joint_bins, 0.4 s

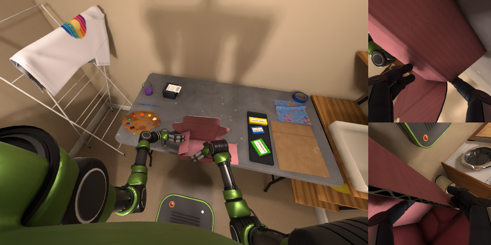R joints -20 -4 98 4 -70 -117, 423 7 795, -19 60 -78, -76 41 50, 64, tips 0 -35 143, 12 42 146, -12 50 147. L joints 16 -1 78 68 -59 -151, 516 114 855, 19 -98 -3, 77 17 -62, 64, tips 0 42 145, 12 -41 146, -12 -36 146. Torso joints 656. Base. Camera 101 16 1650, 54 11 -83, 21 -98 0

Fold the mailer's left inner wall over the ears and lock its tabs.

128 126 129 128 133 126 145 128 128 128 128 128 128 128 128 128 115 113 153 103 165 123 6 128 116 124 128 140 126 128 139 126 128 128 128 128
